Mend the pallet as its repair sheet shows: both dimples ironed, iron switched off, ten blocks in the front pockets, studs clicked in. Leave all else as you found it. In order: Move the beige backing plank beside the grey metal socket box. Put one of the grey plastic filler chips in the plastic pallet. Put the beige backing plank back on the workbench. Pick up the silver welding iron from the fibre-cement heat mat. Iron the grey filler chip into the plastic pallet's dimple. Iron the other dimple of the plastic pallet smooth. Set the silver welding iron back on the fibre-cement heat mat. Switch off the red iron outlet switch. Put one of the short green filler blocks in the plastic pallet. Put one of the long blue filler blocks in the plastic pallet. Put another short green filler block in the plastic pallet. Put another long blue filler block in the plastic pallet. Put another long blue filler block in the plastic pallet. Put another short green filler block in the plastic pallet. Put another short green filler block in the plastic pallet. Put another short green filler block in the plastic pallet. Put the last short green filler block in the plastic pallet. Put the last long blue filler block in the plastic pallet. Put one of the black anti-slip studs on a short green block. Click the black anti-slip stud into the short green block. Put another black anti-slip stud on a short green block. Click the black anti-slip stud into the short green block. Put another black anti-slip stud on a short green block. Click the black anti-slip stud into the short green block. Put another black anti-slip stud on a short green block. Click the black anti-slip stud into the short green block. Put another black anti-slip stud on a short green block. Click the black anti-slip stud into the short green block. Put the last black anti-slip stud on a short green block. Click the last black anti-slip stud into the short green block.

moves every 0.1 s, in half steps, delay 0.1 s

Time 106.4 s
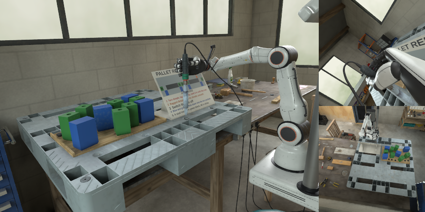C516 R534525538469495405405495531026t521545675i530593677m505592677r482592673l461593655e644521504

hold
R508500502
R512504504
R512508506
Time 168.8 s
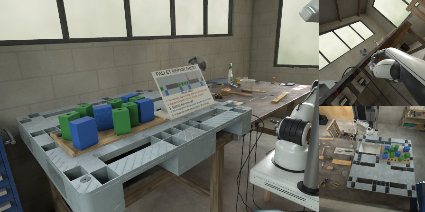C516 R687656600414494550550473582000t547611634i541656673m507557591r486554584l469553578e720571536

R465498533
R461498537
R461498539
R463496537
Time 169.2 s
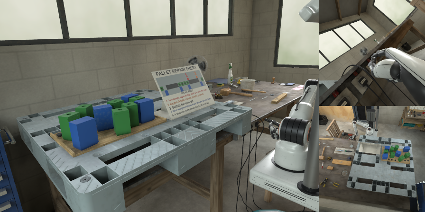C516 R679656607414494550549473583000t547611634i541656673m507557591r486554584l469553578e714571543

R463496535
R473498527
R480498517
R490498508
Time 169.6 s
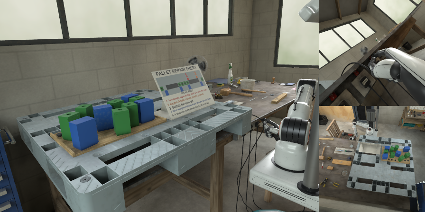C516 R673656615414494550550473583000t547611634i541656673m507557591r486554584l469553578e707571550

hold
hold
hold
hold
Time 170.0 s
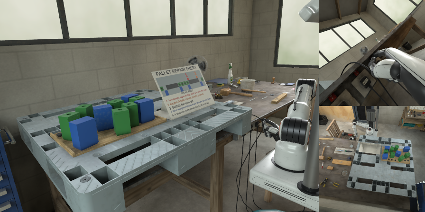C516 R672656615414495550550473582000t547611634i541656673m507557591r486554584l469553578e706571550

hold
hold
hold
R496498502
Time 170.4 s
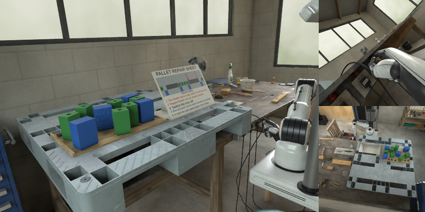C516 R672656615414495550550473582000t547611634i541656673m507557591r486554584l469553578e706571550

R494498504
R490500506502498502500
R490500508
R490498508500500500500
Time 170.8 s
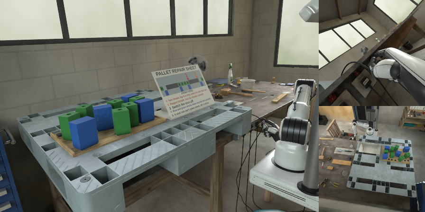C516 R671656616413494550549473583000t547611634i541656673m507557591r486554584l469553578e705571551

R492498508
R500498498
hold
hold
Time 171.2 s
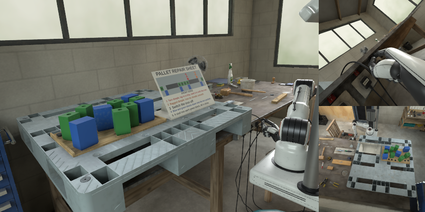C516 R671656617414493550550473582000t547611634i541656673m507557591r486554584l469553578e705571552

R498500500
hold
hold
R496492502
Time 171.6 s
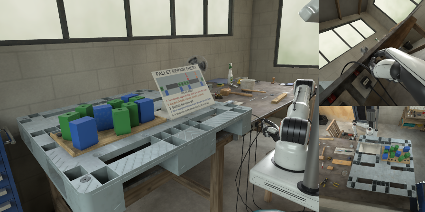C516 R671656617414494550550473582000t547611634i541656673m507557591r486554584l469553578e705571552

R492486504i500500499
R490484504
R490482504
R492482504
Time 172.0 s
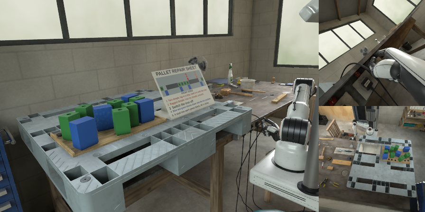C516 R671654617415493552551474582000t547611634i539655672m507557591r486554584l469553578e704570551

R492484504i503500500
R492486504t500501499i505502500
Ri506503499
R498494498i506503499
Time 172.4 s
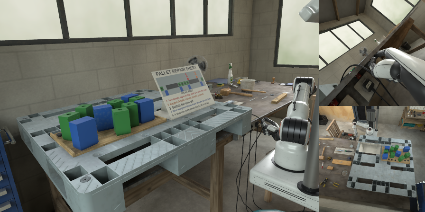C516 R671652617415493553553476582000t547611634i536653673m507557591r486554584l469553578e703568551

R506498490i507504499
R525508471i508503499
R545518451t500499500i509503499
R562516432i508502499
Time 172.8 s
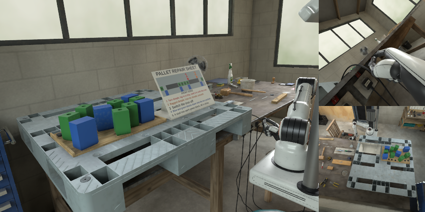C516 R674654613414494550550475583000t547611634i541656672m507557591r486554584l469553578e706568549

R564508428
R552504440i498499500
R537502459i495498501
R517502479
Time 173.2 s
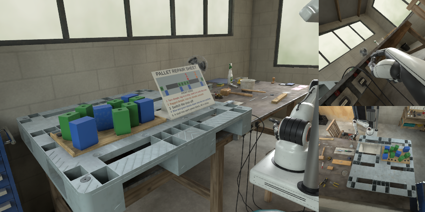C516 R687656599414494551550473582000t546610634i543657672m507557591r486554584l469553578e720571536

R504500492
Ri499500500
hold
hold
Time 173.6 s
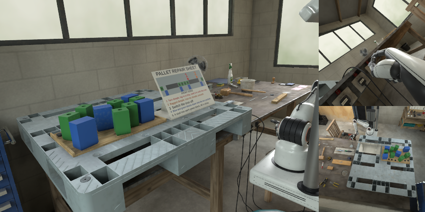C516 R687656598414494550550473582000t546610634i541656672m507557591r486554584l469553578e721571536

hold
hold
hold
R490498508
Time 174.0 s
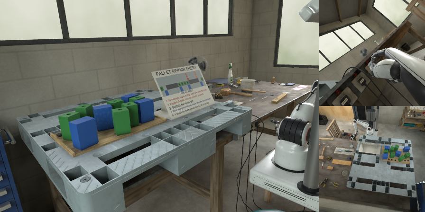C516 R687656598414494550550473583000t546610634i541656672m507557591r486554584l469553578e721571536

R483498519
R471498529
R465498535
R463498537
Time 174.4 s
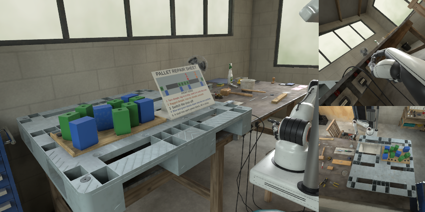C516 R682656604413494550549473583000t546610634i541656672m507557591r486554584l469553578e716571541

R463498537
R463498537
R465498537
R471498529
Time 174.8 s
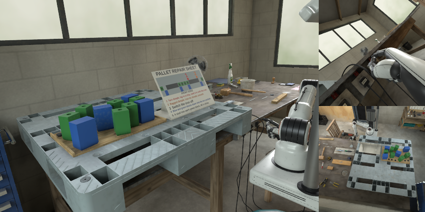C516 R676656612413494549549473583000t546610634i541656672m507557591r486554584l469553578e711571547

R480498517
R492498506
hold
hold
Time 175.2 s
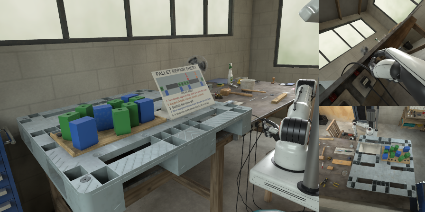C516 R672656615413494550549473583000t546610634i541656672m507557591r486554584l469553578e706571550

hold
R498498500
R496498502
R492498506
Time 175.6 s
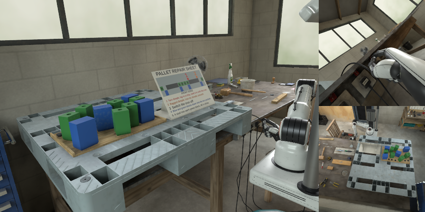C516 R672656615414494550550473583000t546610634i541656672m507557591r486554584l469553578e706571550

R490500508
R490500508
R490498506
R490498506
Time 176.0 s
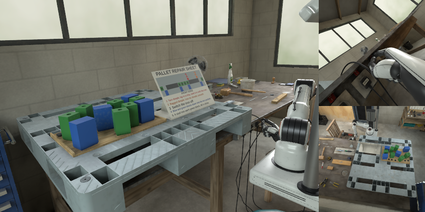C516 R671656617414494550550473583000t546610634i541656672m507557591r486554584l469553578e705571551

R500498498
Rt500501501
R500498498
hold
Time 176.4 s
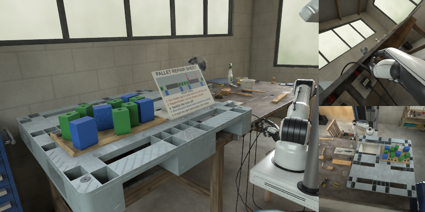C516 R671656617414494550550473582000t547611634i541656672m507557591r486554584l469553578e705571552

hold
hold
R494492502
R490488506
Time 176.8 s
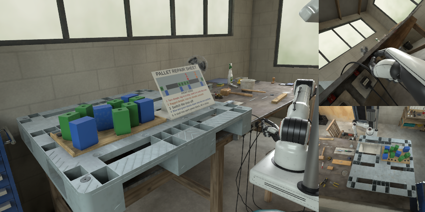C516 R671656617414494550550473583000t547611635i541656672m507557591r486554584l469553578e705571551

R488484508
R488482508
R488482506i503503499
R488484506t500499499i504503499
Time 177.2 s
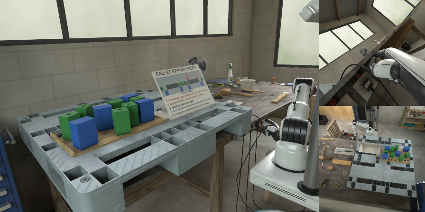C516 R671653618415493553553474581000t547611635i537654673m507557591r486554584l469553578e703569551

hold
R490490506i506505498
R496494498i507505498
R506498488i508506497
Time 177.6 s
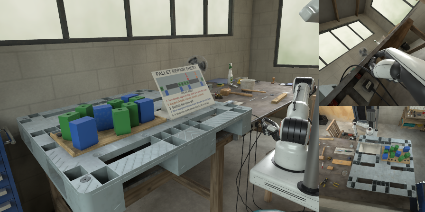C516 R671653617416492553553476581000t546610634i536654673m507557591r486554584l469553578e702568551

R525508471i508505498
R547516451i509503498
R562514434i507502499
R564508428
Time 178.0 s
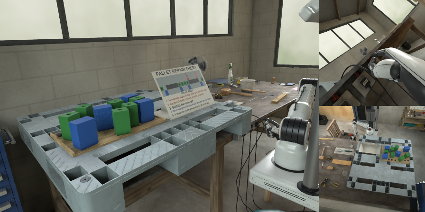C516 R677655610414494551550474583000t546610634i544659671m507557591r486554584l469553578e709570547

R554504438502498498500i501500500
R537502457i496497501
R517500477i495497501
Ri496498501
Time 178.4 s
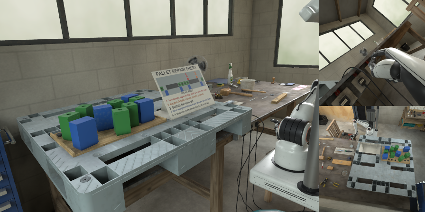C516 R688656599414494550550473582000t546610634i543657671m507557591r486554584l469553578e721571536

hold
hold
hold
hold
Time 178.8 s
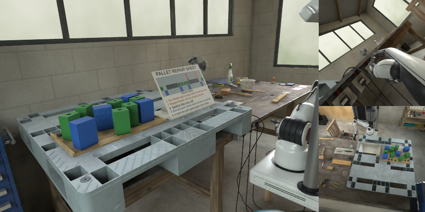C516 R687656598413494550549473583000t546610634i541656672m507557591r486554584l469553578e721571536

hold
hold
hold
R498494500
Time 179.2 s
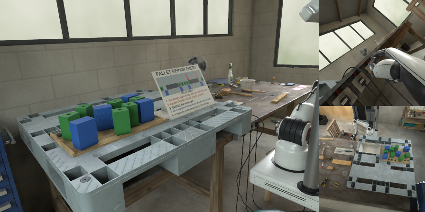C516 R688656598413494550549473583000t546610634i541656672m507557591r486554584l469553578e721571536

R498484500e500484500
R498472498e502472500
R500462498e502462500
R500454500e498454498
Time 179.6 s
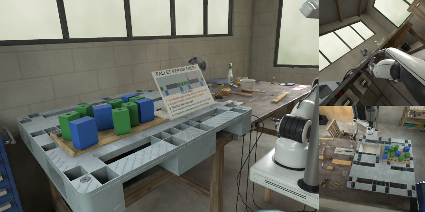C516 R688651598414494550549473583000t546610634i541656672m507557591r486554584l469553578e721566536

R498448500e496448496
R498452498e498452498
R498454498e500454498
R498458500e500458500
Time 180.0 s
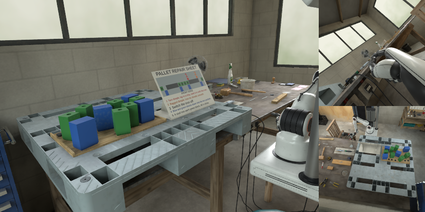C516 R688642598414494550549473583000t546610634i541656672m507557591r486554584l469553578e720558535

R498458500e500460500
R498460500e500460500
R498460500e500462500
R498462498e500462500
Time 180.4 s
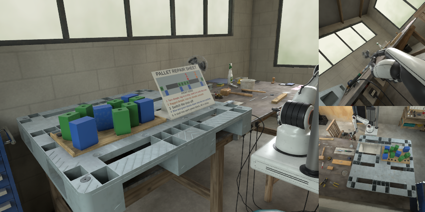C516 R688633598414494550549473583000t546610634i541656672m507557591r486554584l469553578e720549535

R498464498e502464500
R500460500e500460500
R500460500e500462500
R498462498e500464500
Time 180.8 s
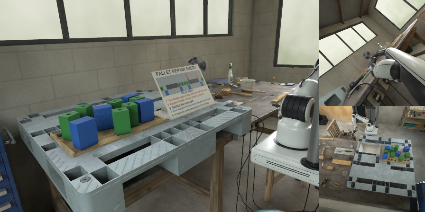C516 R688624599414494550549473583000t546610634i541656672m507557591r486554584l469553578e720541535

R498464498e500464500
R498466500e500466502
R498462500e500462500
R498462498e500462500
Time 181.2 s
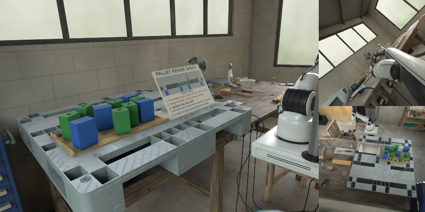C516 R688617598413494550549473583000t546610634i541656672m507557591r486554584l469553578e720533535

R498462498e500462500
R498464500e500464500
R498466500e500466502
R498474500e504474504
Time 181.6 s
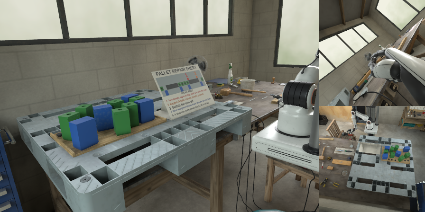C516 R688609598414494550549473583000t546610634i541656672m507557591r486554584l469553578e720525535

R498484498e504484504
hold
hold
hold
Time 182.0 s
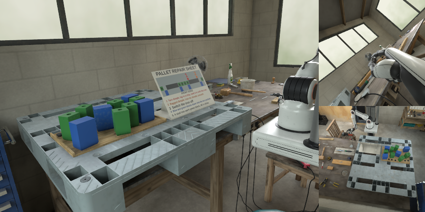C516 R688606598413494550549473583000t546610634i541656672m507557591r486554584l469553578e721521536

hold
hold
Rt500498504i499500501m500499501
Rt498479522i497498502m500497516
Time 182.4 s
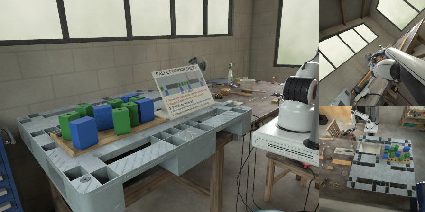C516 R688606598413494550549473583000t547610634i541656672m507557591r486554584l469553578e721521536

Rt492445541i495494504m500514557r500500502l500501501
Rt484405540i494493504m500560580r500502507l501501502
Rt480401519i495494503m502590564l501502505
Rt483431500m501574527r500501504
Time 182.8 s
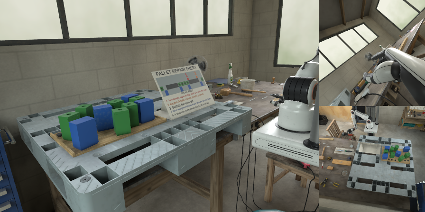C516 R688606598413494550549473583065t535535681i535651676m508591667r486555588l469554579e721521536

Rt490466493m501537502r500501502l500501504
Rm500512499r500501502l501500502
Rt499496499r500501502l501501502
R492494500500498496500t500508501i500495501m500493500r500501502
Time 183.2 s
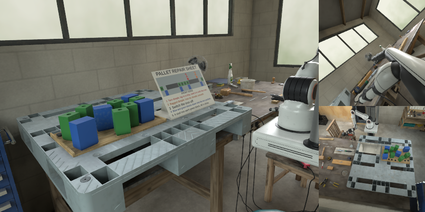C516 R688606598413494550549473583136t521485675i533648677m509649678r486556592l470555584e721521536

R482484505500496488500t500515502i500489501m500488500
R468470507499492478500t500516501i500488500m500488500
R456460509499488472500t500512500i500490500m500489500
R450454512499486468500t500508500i500489500m500488500
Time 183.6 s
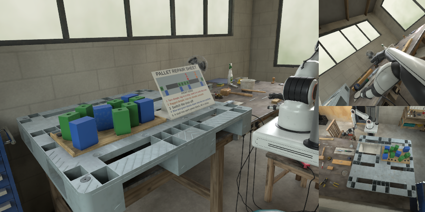C516 R683603599411504546542468585114t522501677i533635678m509636678r486557593l470556585e717515535

R450454512499484466500i501495500m500495500
R450452512499484466500i501496500m500495500
R450454512499486466500t500501500i500501500m500499500
R448452512499486466500t500507500i499498500m500496500r500500498l500500498
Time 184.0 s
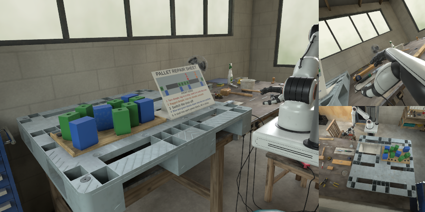C516 R671593602411530534521461589099t522507677i534628678m509627678r486557593l470556585e701494530

R446452512501484466500t500499500i499500500m500499500r500500501l500500499
R446452512501484466500t500506500i500496500m500496500r500500499l500500498
R446454512499486466500t500497500i501498500m500501500r500500501l500500501
R446452512499486466500m500501500
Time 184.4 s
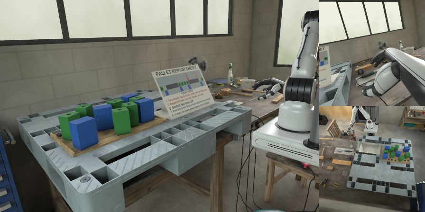C516 R661586604417549525503458591093t522511677i533626678m509624678r486557593l470556583e688483523

R446452510501486466500
R446454510501486466500
R444454510501486466500
R444454512499486468500
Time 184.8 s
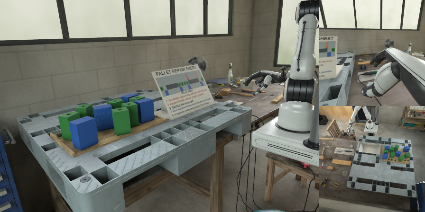C516 R650578606430569516482461590097t522507677i534625678m509626678r486557593l469556585e672473511

R444454512499486468500
R444456510501486468500
R444454508501486466500
R440456506501486466500
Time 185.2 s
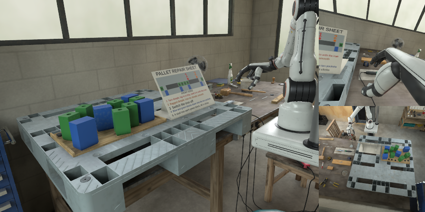C516 R639570608447585508463469588097t522507677i534625678m509626678r486557593l469556585e661469498

R438456504501486468500
R432458498499486468500
R428460490499486466500
R417460481501488468500
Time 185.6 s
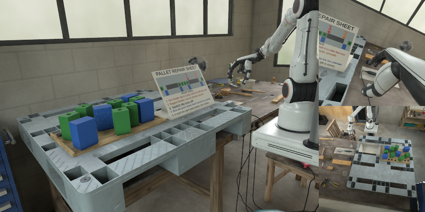C516 R625561608474596502446484582097t522507677i534625678m509626678r486557593l469556585e656468486

R409462467501490470500
R409470453499494474500
R412482441499498482500
R418492430500502490500
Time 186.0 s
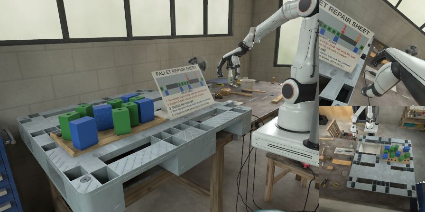C516 R609555600492600500440495580097t522507677i534625678m509626678r486557593l469556585e657468479

R422498422500504494500
R424502420500506498500
R426504422498506498500
R426504422498506498500
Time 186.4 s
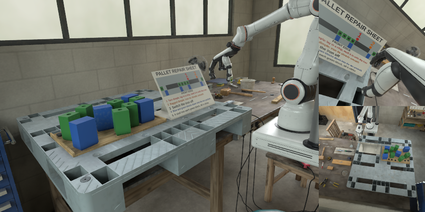C516 R592555584498600501443498582097t522507677i534625678m509626678r486557593l469556585e664470471

R428502424498506498500
R438504432498506498500
R455502451
R473500473
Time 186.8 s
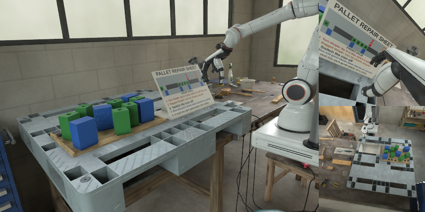C516 R577556568501600502446499584097t522507677i534625678m509626678r486557593l469556585e671471471

R492500490496500502500
hold
hold
hold
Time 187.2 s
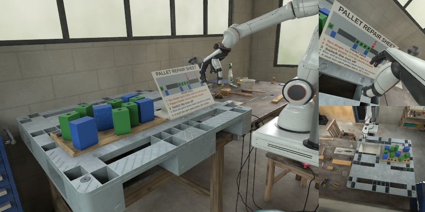C516 R575556566500600500446500584097t522507677i534625678m509626678r486557593l469556585e671471472

hold
hold
R502500500
hold
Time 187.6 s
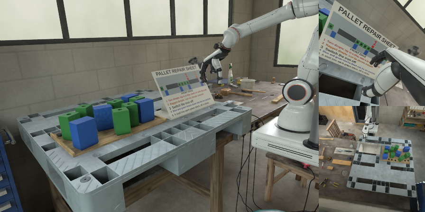C516 R576556566500600500446500584097t522507677i534625678m509626678r486557593l469556585e671471472

hold
hold
B500502500
B500508500
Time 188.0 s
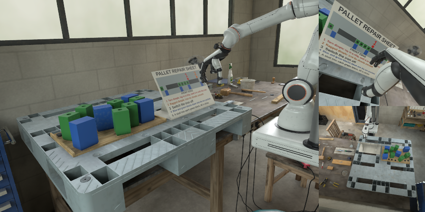C516 R576556566500600500446500584097t522507677i534625678m509626678r486557593l469556585e671471471

R502500500 B500516500
B501525499
B501533499
B501541499
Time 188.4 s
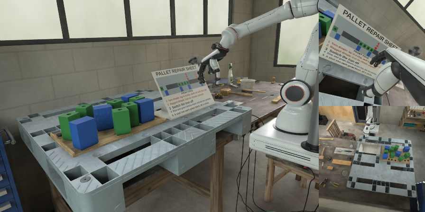C516 R570556561500600500446500584097t522507677i534625678m509626678r486557593l469556585e667471467

B502547500
B502553499
B502558499
B502563499
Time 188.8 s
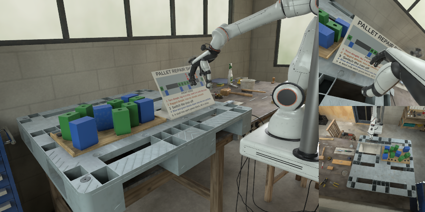C516 R554556548500600500447500585097t522507677i534625678m509626678r486557593l469556585e651471454

B502567499
B502570499
B502572499
R500498500 B502571499
